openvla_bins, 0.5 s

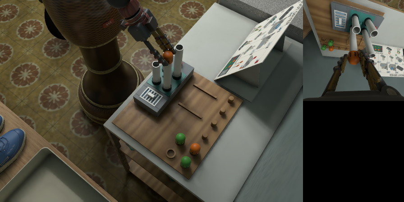R 52 -163 973, 55 56 62, 37 -83 42, 42. Camera 1067, -3 -47 -88

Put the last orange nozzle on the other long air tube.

128 122 116 128 128 128 95
